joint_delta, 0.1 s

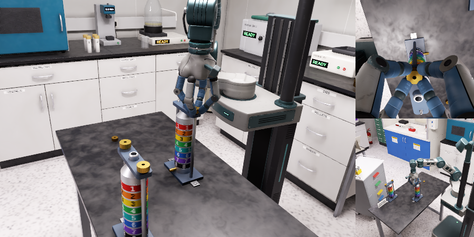R joints 40 -100 41 50 9 89 100, 434 312 255, 0 -1 -100, 68 -74 0, 19, tips 0 -19 155, 18 0 155, 0 18 155, -19 0 156. Torso joints 580. Base. Camera 801 999 573, -38 -83 -42, -92 40 4

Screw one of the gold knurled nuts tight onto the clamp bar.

R483538470546371481778485t500519489i469500479m500469479r533500478 B500500500
